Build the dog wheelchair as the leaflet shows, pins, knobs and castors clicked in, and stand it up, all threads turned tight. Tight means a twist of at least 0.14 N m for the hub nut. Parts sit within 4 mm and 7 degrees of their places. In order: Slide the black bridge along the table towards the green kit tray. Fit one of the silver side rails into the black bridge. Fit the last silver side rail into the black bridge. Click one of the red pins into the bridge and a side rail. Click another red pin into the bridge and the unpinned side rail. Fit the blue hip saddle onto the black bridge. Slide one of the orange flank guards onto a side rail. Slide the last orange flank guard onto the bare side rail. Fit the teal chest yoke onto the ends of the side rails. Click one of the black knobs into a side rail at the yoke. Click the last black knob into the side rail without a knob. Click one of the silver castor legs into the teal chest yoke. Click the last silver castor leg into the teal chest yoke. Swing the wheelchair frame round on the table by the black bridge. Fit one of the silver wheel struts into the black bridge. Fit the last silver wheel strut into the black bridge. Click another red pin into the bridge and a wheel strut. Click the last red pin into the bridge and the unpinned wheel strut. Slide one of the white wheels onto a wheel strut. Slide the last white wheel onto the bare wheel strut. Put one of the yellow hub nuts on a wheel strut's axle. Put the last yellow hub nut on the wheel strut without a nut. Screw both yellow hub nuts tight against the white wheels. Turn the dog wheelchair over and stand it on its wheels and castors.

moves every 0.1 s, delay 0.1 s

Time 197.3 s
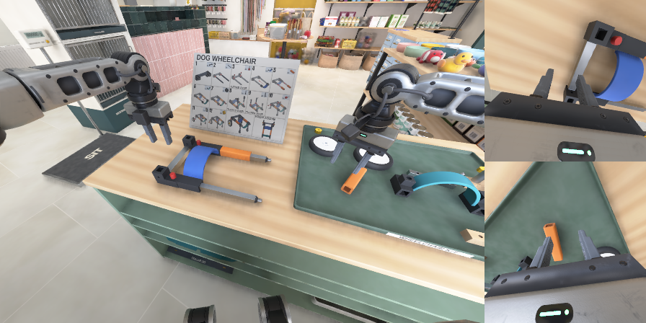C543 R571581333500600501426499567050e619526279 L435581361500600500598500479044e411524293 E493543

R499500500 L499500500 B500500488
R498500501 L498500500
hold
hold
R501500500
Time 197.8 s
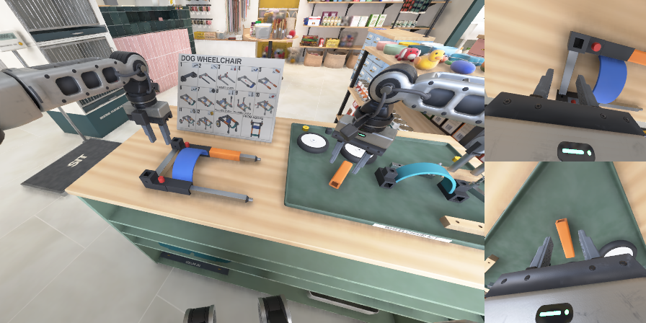C543 R571581334500600501426500567050e619526279 L435581361500600500598500479044e411524292 E493543

hold
hold
hold
R504507502
R507515503
R508525503499500500500
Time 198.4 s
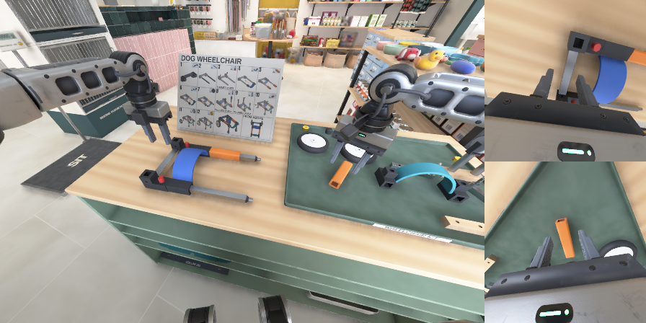C543 R572582334500600501426500567050e619526279 L435581361500600500598500479044e411524292 E493543

R507531503
R504530502
R501524501
R499514500
hold
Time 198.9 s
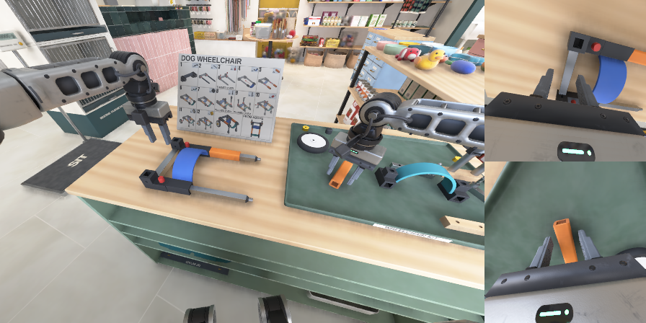C543 R574596335500600500426500567050e619530280 L435581361500600500598500479044e411524292 E493543

R500500499
hold
R500499500500500500460 L501501500500500500506
R500500500500500500460 L504508501
R500500500500500500471 L507518503
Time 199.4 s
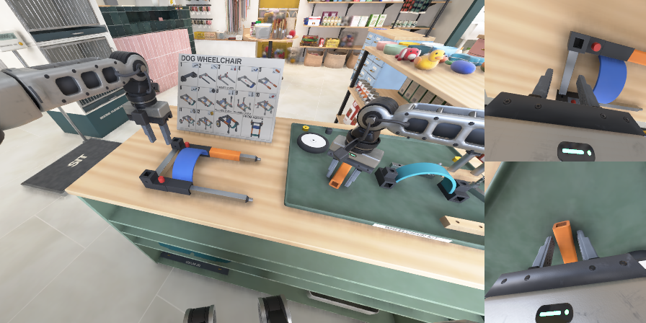C543 R574598335500600500426500567029e619530280 L435581361500600500598500479050e411524292 E493543

L508530503
R500498500 L507536503
R500490500 L504531502
R498481500500501500500 L502522501
R491477496500505500500 L500514500
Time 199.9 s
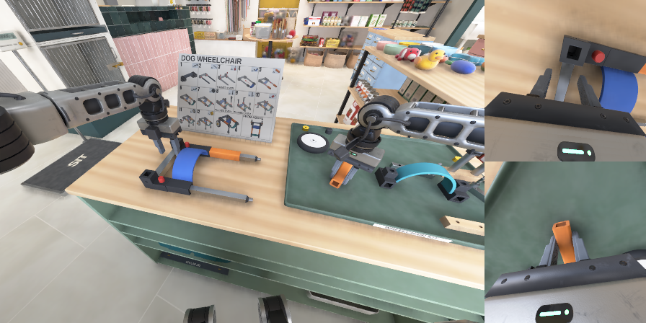C543 R574596335500600500426500567027e619530280 L438595362500600500598500479050e415531294 E493543

R481478492500511499500 L499510500
R466485487500519498500
R455491483501525498500e485491520
R449495480501529498500 L500500500
R447495478501531498500
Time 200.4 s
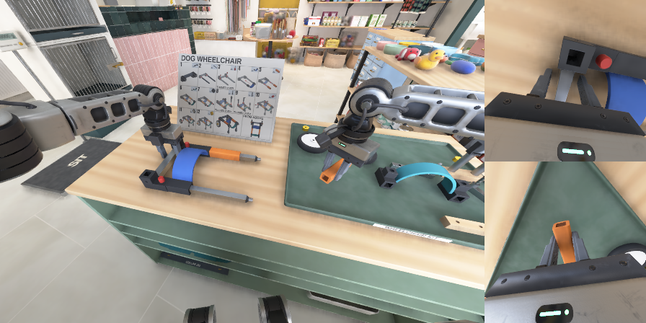C543 R561586330503600500446501584027e616526285 L438599362500600500598500479050e415533295 E493543

R446495478500531499500
R447495478500530499500
R450496479501529498500
R453498481501527498500
R461505487500521499500
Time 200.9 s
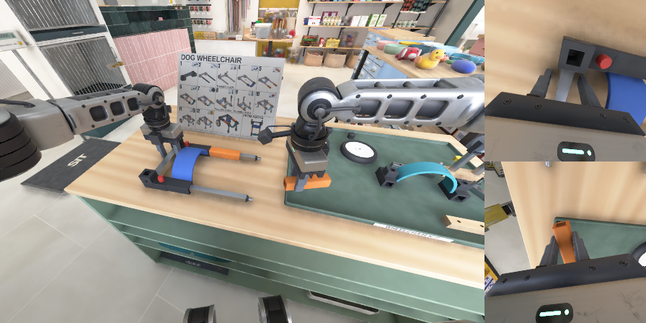C543 R535583319506600499493501600027e599523301 L438599362500600500598500479050e415533295 E493543

R471513493500514500500
R482519498
R489519500
R495512501
hold
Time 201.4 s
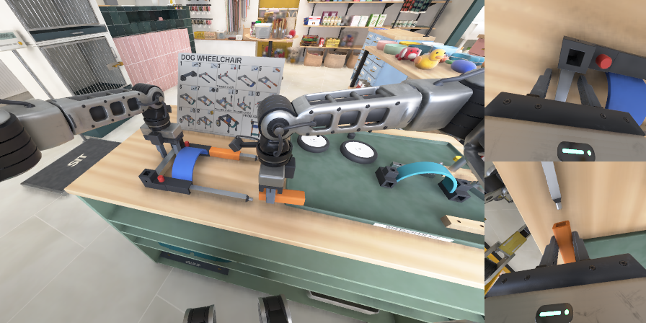C543 R519590314507600498520500598027e586525308 L438599362500600500598500479050e415533295 E493543

hold
hold
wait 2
L499500499
hold
L499500500
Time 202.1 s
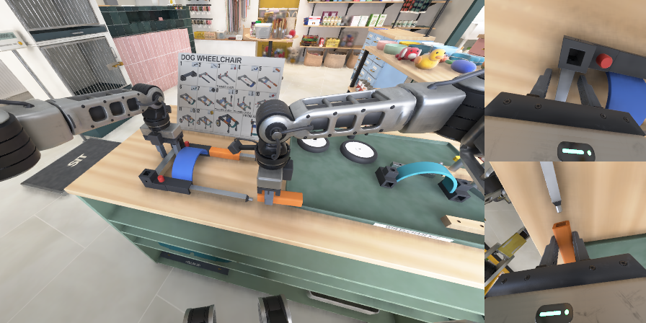C543 R518591315507600498520500598027e586526308 L438599362500600500598500479050e415533294 E493543

hold
hold
L500500500500500500460
L500500500500500500460
L500500500500500500464
hold
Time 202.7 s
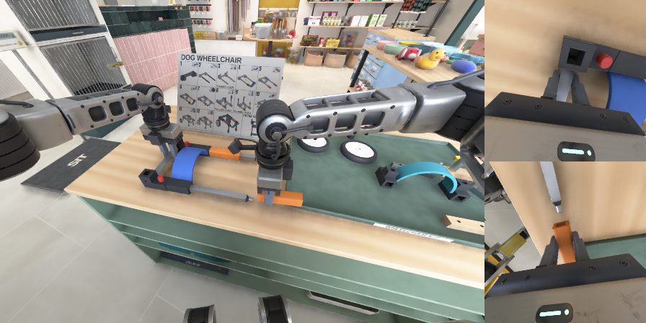C543 R518591315507600498520500598027e586526308 L438599362500600500598500479023e415533294 E493543

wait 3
L500500500499500499500
L500500500499500497500
L500500500499500495500
L500499500499500494500
L500499500499500494500
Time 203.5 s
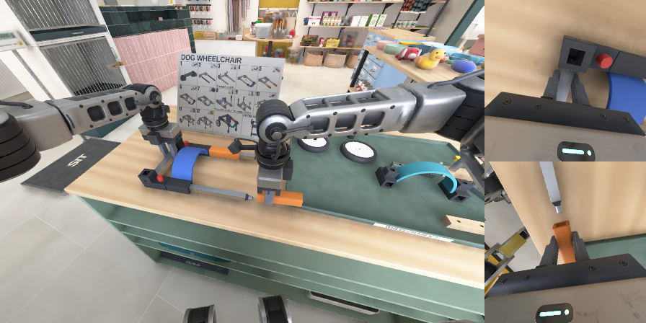C543 R518591315507600498520500598027e586526308 L438599362504600499598496479023e414533294 E493543

L500500500499500495500
hold
L500500499499500498500
hold
hold
R495503501500501501500
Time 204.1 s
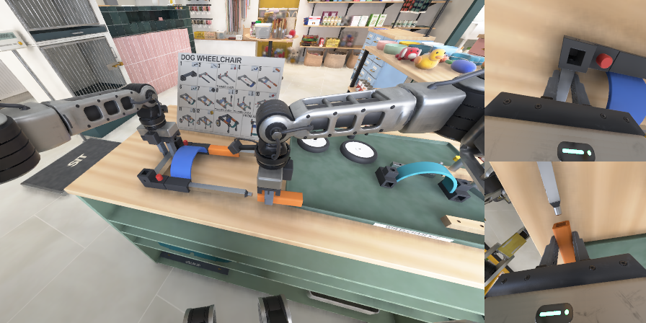C543 R518591315507600498520500598027e586526308 L437599362508600499597492479023e414534294 E493543

R490505503500501502500
R488504503
R488502503e491497504
R489501502
R490500502
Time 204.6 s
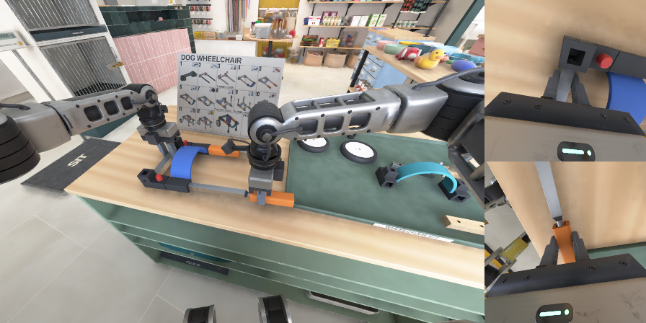C543 R513593316505600498521501598027e582527310 L437599362508600499597492479023e414534294 E493543

R490501502
R490500502
R490500502
R492500501
hold
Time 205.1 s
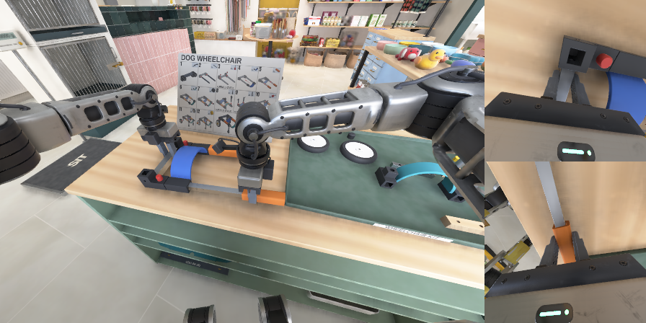C543 R508593317506600498521501598027e576527312 L437599362508600499597492479023e414534294 E493543

R499500500
hold
hold
R493501502
R484501504
R472502506
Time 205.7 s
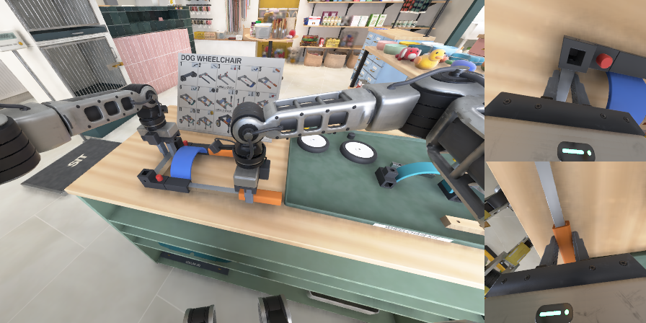C543 R506593317505600498521501598027e574527312 L437599362508600499597492479023e414534294 E493543

R464503507501500501500 L501500500500500499500
R460505508501500502500 L501500500500500501500
R459506508 L501501500500500502500
R459506509501500502500 L501501500500500503500
R460505509501500503500 L501501500500500503500
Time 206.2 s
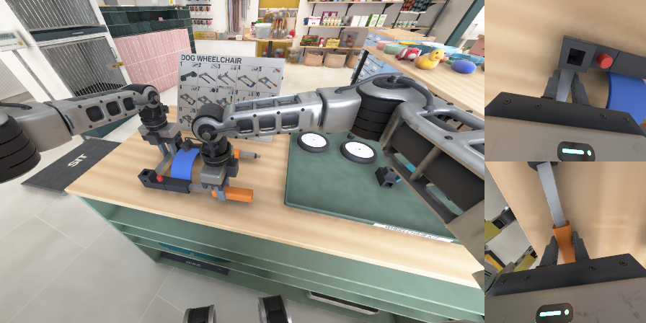C543 R488596321504600498521501598027e557530315 L437599362505600499598495479023e414534294 E493543

R465504507501500503500 L501501499500500502500
R472502505 L501501499500500502500
R480501504501500502500
R487500503 L500500500500500501500
R494499502
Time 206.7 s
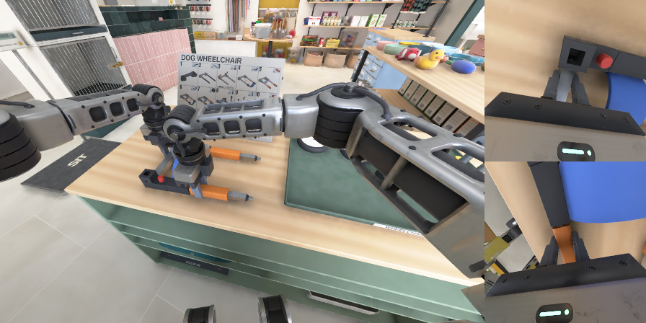C543 R471598324501600500521500598027e541532313 L438599362501600500598499479023e415533294 E493543

R498499501
hold
hold
R499499500500500500529
hold
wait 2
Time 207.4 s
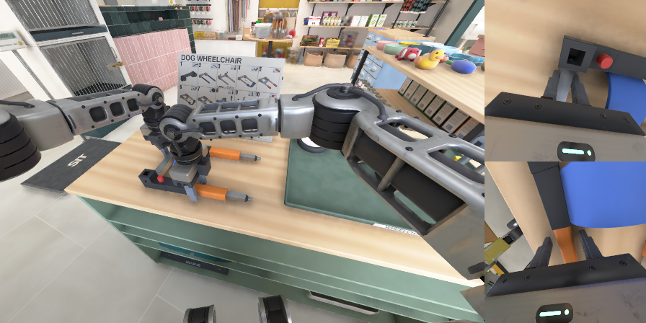C543 R469598325500600500521500598053e540533313 L438599362500600500598500479023e415533294 E493543

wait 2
R500498500
R500494500
R500488500
R501481500
R507474501
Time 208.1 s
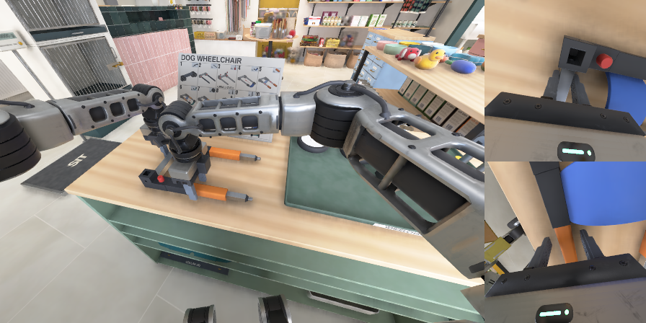C543 R469595325500600500521500598056e540531313 L438599362500600500598500479023e415533294 E493543

R519470501
R537474502499500499500
R553484502499501498500
R563491502499501497500
R566493501499501497500
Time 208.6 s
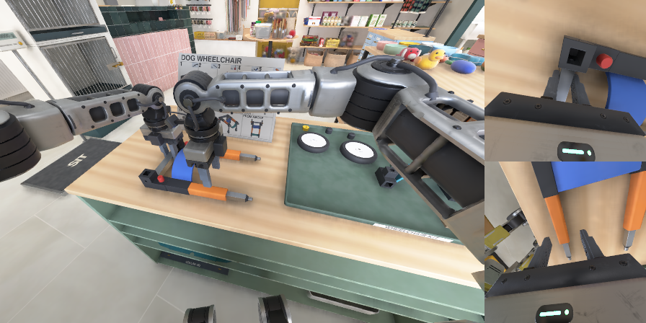C543 R481583325501600499521500598056e554524315 L438599362500600501598500479023e415533294 E493543

R566494501499501497500
R566494502499501497500e556493485
R566494502499501497500
R566494502499501497500
R566494502499501497500
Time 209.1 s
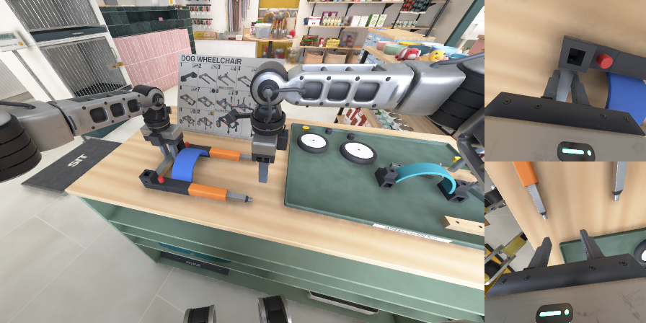C543 R519579326506600498523500597056e585522308 L438600362500600501598500479023e415533294 E493543

R566493502499501497500
R566493502499501497500
R566493502499501497500
R565493502499501497500
R565493502499501497500
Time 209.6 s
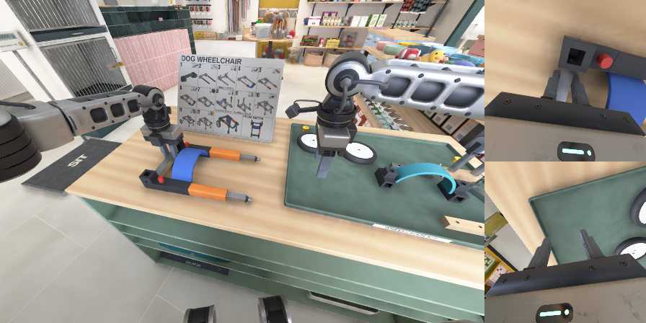C543 R554575327510599497525500597056e610523291 L438600362500600501598500479023e415533294 E493543

R566493502499501497500
R566493502500501497500
R565493502500501497500
R565493502499501497500
R565493502499501497500
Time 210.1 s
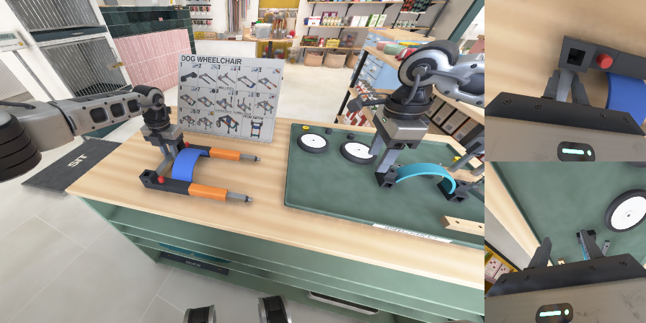C543 R589572328514599496527500596056e623526272 L438600362500600501598500479023e415533294 E493543

R565493502500501496500
R562494502500501496500
R557494502
R546495502499501498500
R531497502
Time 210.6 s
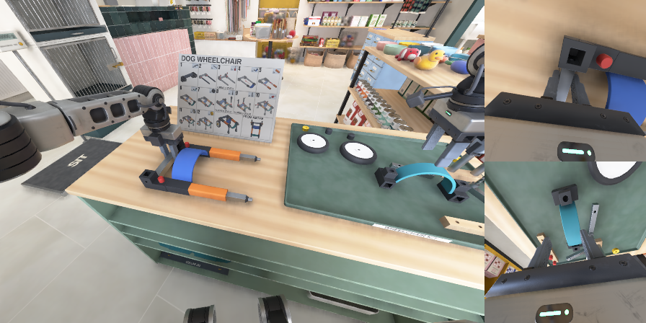C543 R620568329519598495528500596056e627528263 L438600362500600501598500479023e415533294 E493543

R516499502500500498500
R506499501
hold
hold
hold
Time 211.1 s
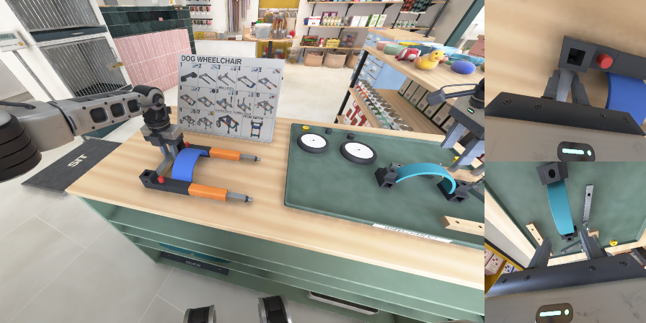C543 R632567330520598494529500596056e627528263 L438600362500600501598500479023e415533294 E493543

hold
R499508501500500501504
R499517501
R500526500
R500531500500499500500
R500530500
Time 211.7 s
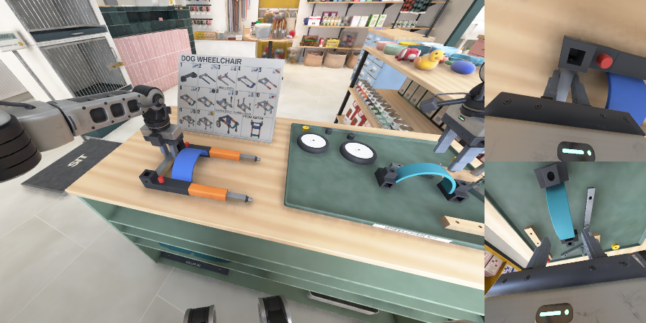C543 R632573330520598494529500596060e627529262 L438600362500600501598500479023e415533294 E493543

R500524500
R499513500
hold
R500500500
hold
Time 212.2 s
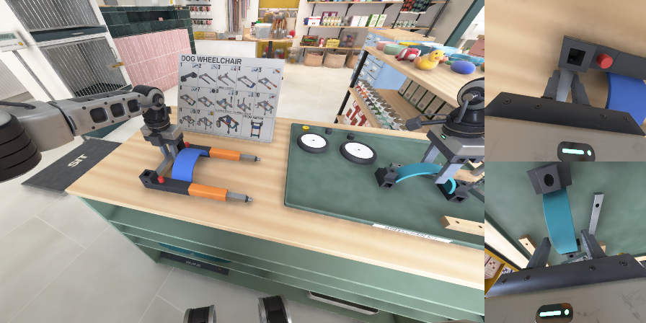C543 R631584330520598494528500596060e627530261 L438600362500600501598500479023e415533294 E493543

R500500500500500500460
R500500500500500500460
R500500500500500500460
R500500500500500500490
R500500500500500500490
R500500500500500500490
R500498500
R500490500
R498480501500501501500
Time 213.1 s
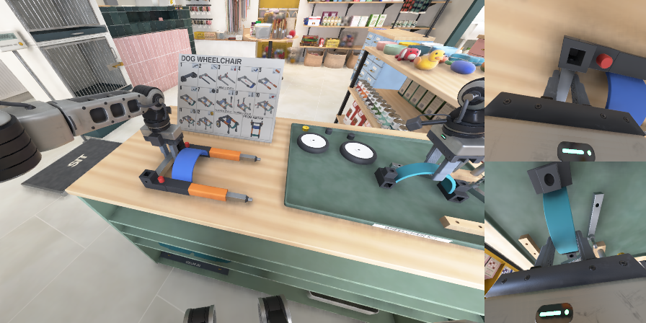C543 R632584330520598494528500596039e627530261 L438600362500600501598500479023e415533294 E493543

R488477501501504501500
R474479502502509502500
R457485503503516503500
R444492503503522504500
R436497503502525504500
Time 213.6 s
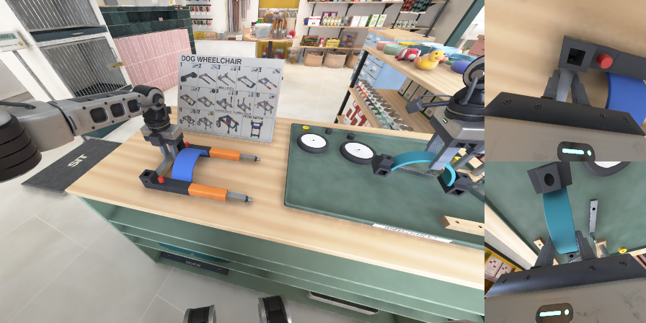C543 R624574331517598494537499593039e627529264 L438600362500600501598500479023e415533294 E493543

R434497503502526504500e490494522
R433496503501526504500
R433496503500526504500
R433497503499527503500
R434496503499527501500
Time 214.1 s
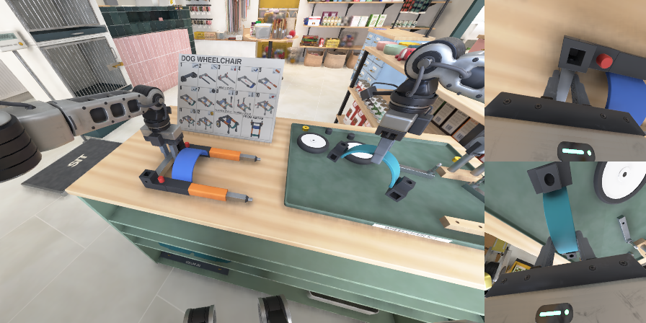C543 R586572332506599492578500562039e621527276 L438600362500600501598500479023e415533294 E493543

R434496502497527499500
R435496502496528498500e465491539
R435496503496528497500
R436495503496527496500
R438496502496526495500
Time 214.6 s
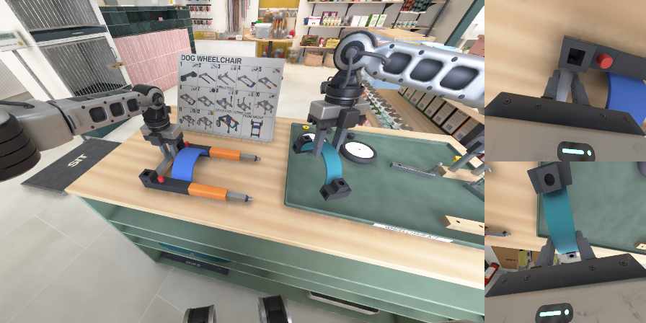C543 R551569333503599484599500517039e604523296 L438599362500600501598500479023e415533294 E493543

R444498502497524495500
R456506502498518495500
R468514502498511497500
R480519502499505499500
R489519502
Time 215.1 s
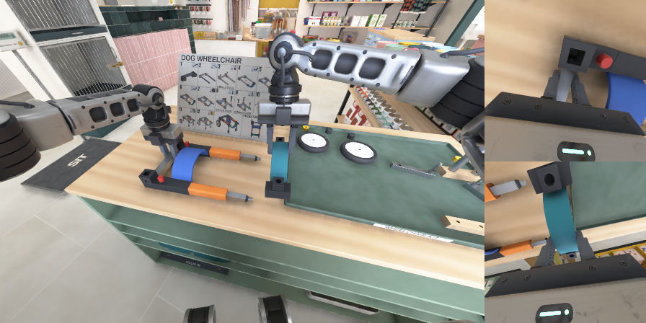C543 R524571334505597477598491480039e583522309 L438599362500600501598500479023e415533294 E493543

R495512501
hold
hold
hold
L500500499499500498500
L500500499499500497500
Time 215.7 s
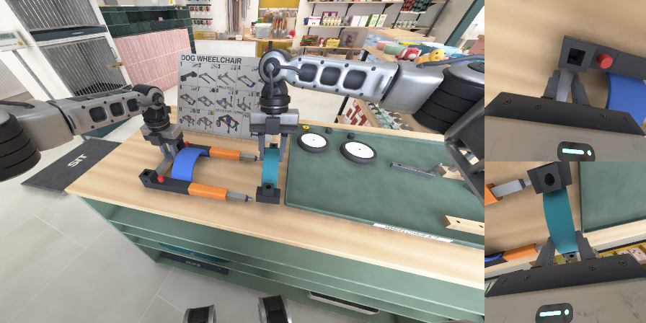C543 R521576335504597477597491479039e580524310 L438599362500600501598500479023e415533294 E493543

L500500499498500495500
L500499500498500494500
L500499500498500493500
L500499500498500494500
hold
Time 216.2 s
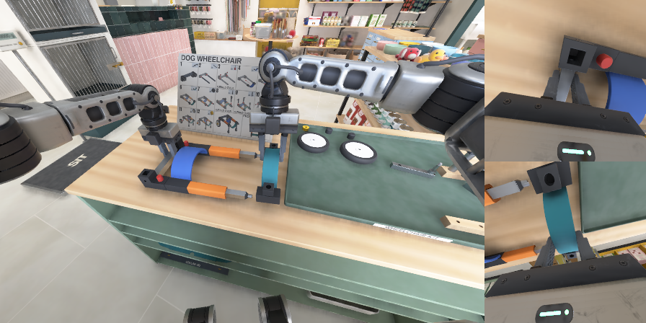C543 R521576335504597477597491479039e580524310 L438599362507600499598493479023e414534294 E493543

hold
hold
R496503502501500501500
R491506503
R489506503501500501500
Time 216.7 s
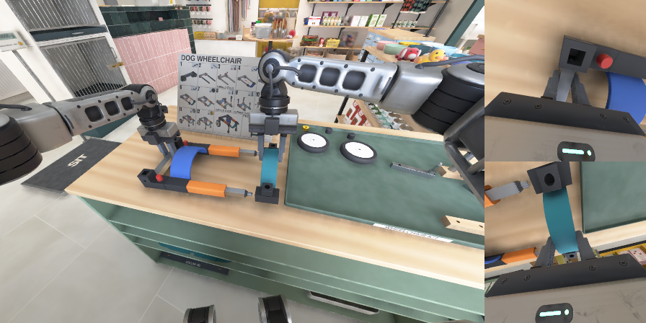C543 R520577335503597478597492479039e580524310 L437599362509600498597491479023e414534294 E493543

R489503503
R489501502
R489500502
R490500502
R490500502
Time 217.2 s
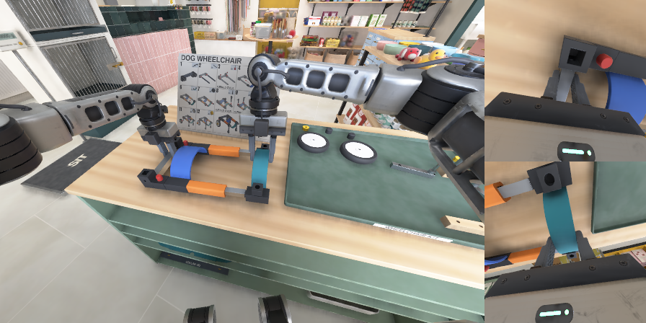C543 R514578337503598478597493479039e575525312 L438599362509600498597491479023e414534294 E493543

R491501502
R492500502
R496500501
hold
hold
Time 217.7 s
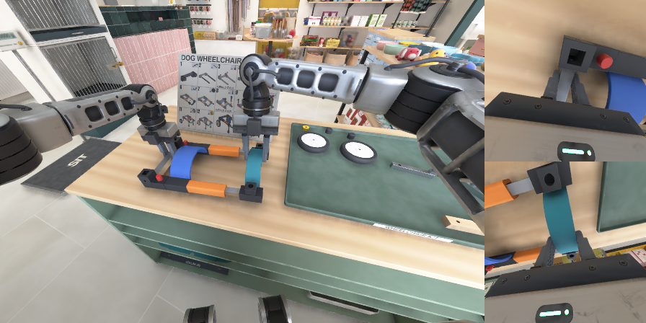C543 R510579337503598478597493479039e571526313 L438599362509600498597491479023e414534294 E493543

hold
R493501501
R487504503500500501500 L500500499500500500500
R482509504501500503500 L501501499501500503500
R481513504501500505500 L501501499501500505500
R484511504501500505500 L501501500501500505500
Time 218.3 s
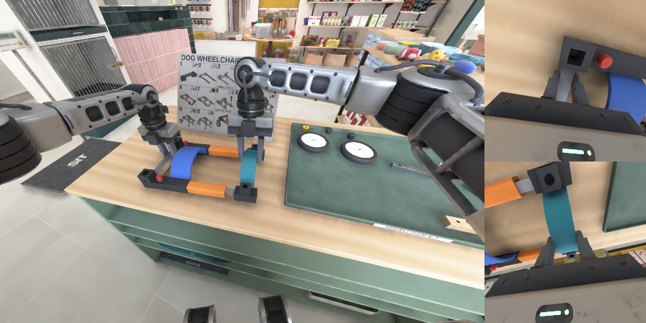C543 R506581338501598479598494479039e567527314 L438599362506600499598494479023e414534294 E493543

R489507503501500503500 L501501500501500504500
R495503501
R497500500
hold
hold
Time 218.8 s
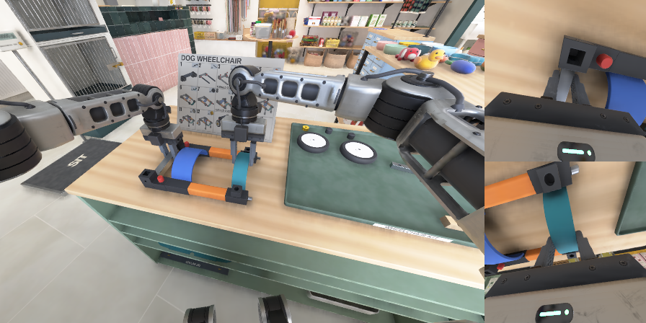C543 R501584340497598479598498479039e565529314 L438599362500600500598500479023e415533295 E493543

R498501500501500502512
hold
hold
hold
hold
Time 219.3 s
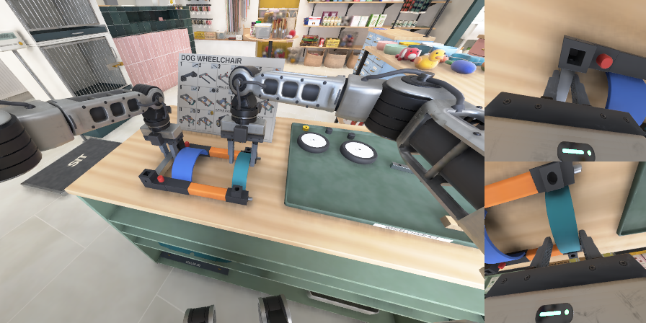C543 R500585339496598480598500479051e565529314 L438599362500600500598500479023e415533294 E493543

hold
R500498500
R500494501
R500487502
R500480502
R506476505501501499500
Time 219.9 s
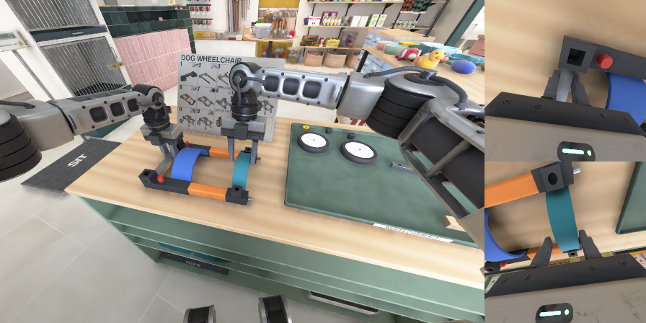C543 R501582340496598480598500479051e565528314 L438599362500600500598500479023e415533294 E493543

R515475512504501498500
R528482521508502496500
R541495529513504495500
R549505534516504494500
R552507536516504494500
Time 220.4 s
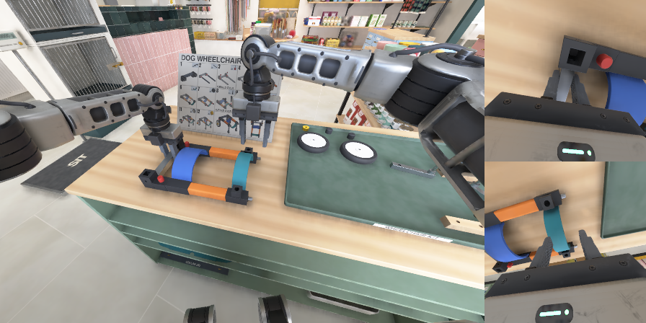C543 R512572348500600492597498475051e571522313 L438599362500600500598500479023e415533295 E493543

R552507536516504494500
R553506536517505494500e529497489
R553506535517505493500
R552505535517504493500
R552506535516504494500
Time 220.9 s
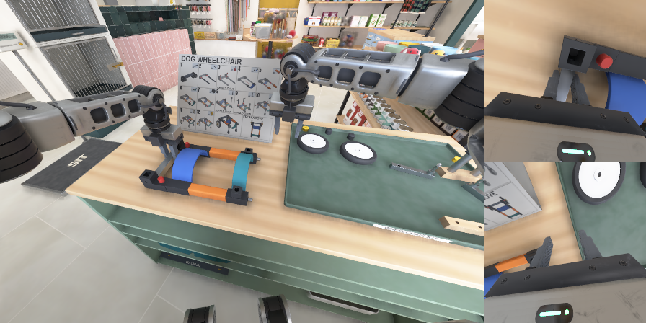C543 R540577368512597522594496466051e587522308 L438600362500600500598500479023e415534295 E493543

R553505536516505494500
R553505535517505493500
R553505535517504493500
R552505534517504494500
R552504534517505494500e508506495
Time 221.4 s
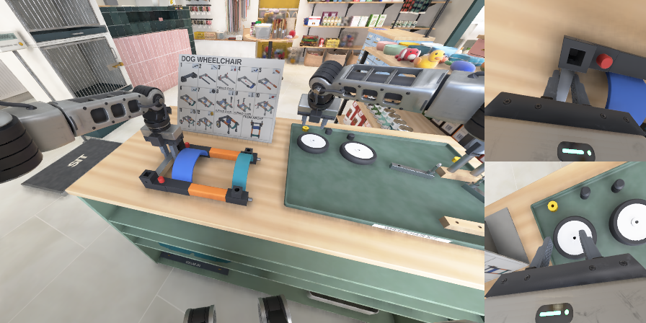C543 R568579387526584548591496458051e596525303 L438600362500600500598500479023e415533295 E493543

R547503531515504494500
R540502527513503495500
R530502520510503497500
R520502513507502498500
R510500507504501499500
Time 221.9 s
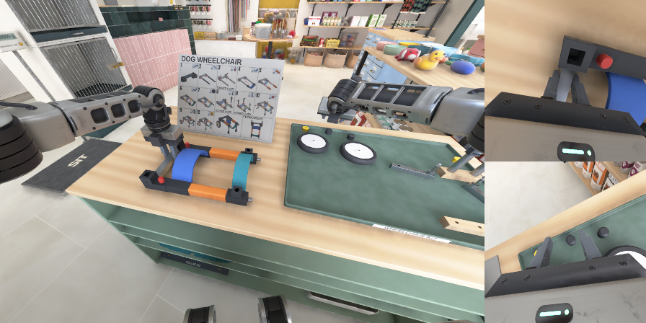C543 R591581402537567565587499451051e599529301 L438600362500600500598500479023e415533294 E493543

hold
hold
hold
hold
R499508500500500499496
R499517500
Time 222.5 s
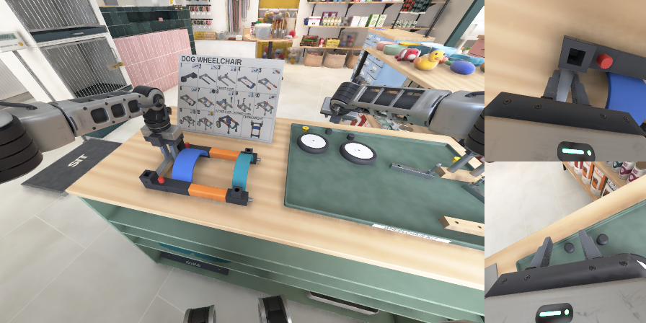C543 R594581404538564567587500450051e599530301 L438600362500600500598500479023e415534295 E493543

R499526500
R499530500
R499530499
R499524499
R500514500
